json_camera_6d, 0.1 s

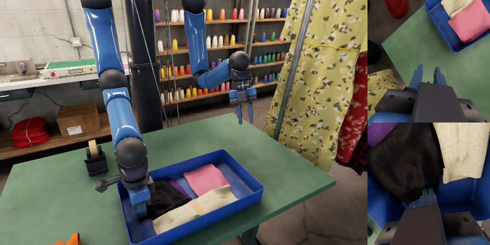R -128 268 610, 1 87 49, 42 44 -79, 2. L 241 -8 786, 16 97 16, -91 9 40, 30. Base. Camera 548, -1 -87 -49
{"right": {"position": [-0.128, 0.268, 0.610], "rotation": [0.908, -0.216, 0.359, 0.419, 0.440, -0.794], "gripper": 0.002}, "left": {"position": [0.241, -0.008, 0.786], "rotation": [-0.372, 0.210, -0.904, -0.914, 0.087, 0.396], "gripper": 0.030}, "base": [0.000, 0.000, 0.000]}

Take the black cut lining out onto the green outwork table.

{"right": {"position": [-0.127, 0.265, 0.610], "rotation": [0.908, -0.214, 0.360, 0.419, 0.434, -0.798], "gripper": 0.003}, "left": {"position": [0.241, -0.007, 0.785], "rotation": [-0.372, 0.211, -0.904, -0.914, 0.087, 0.396], "gripper": 0.030}, "base": [0.000, 0.000, 0.000]}
